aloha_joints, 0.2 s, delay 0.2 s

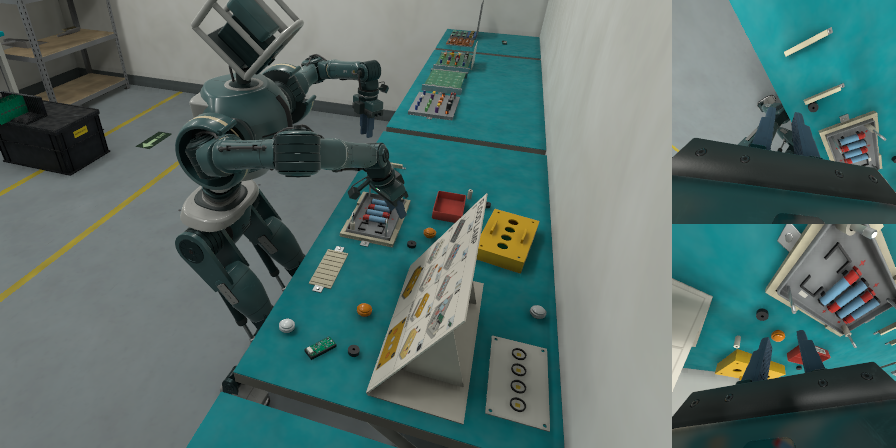R joints 113 24 -119 109 -91 44 36, 466 -6 113, 29 34 -90, -76 65 0, 36. L joints 120 100 -106 135 -84 102 -91, 272 378 150, 1 -1 -100, 79 -62 1, 24. Torso joints 335. Base. Camera 644 -1100 826, -25 78 -57, 95 32 2
[2.098, 1.741, -1.854, 2.357, -1.463, 1.786, -1.596, 0.22, 1.974, 0.422, -2.073, 1.898, -1.592, 0.761, 0.630, 0.33, 0.335, 0.000, 0.000, 0.000]

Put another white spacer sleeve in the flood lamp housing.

[2.098, 1.741, -1.853, 2.356, -1.462, 1.787, -1.597, 0.22, 1.964, 0.245, -2.125, 1.645, -1.641, 0.869, 1.129, 0.33, 0.335, 0.000, 0.000, 0.000]
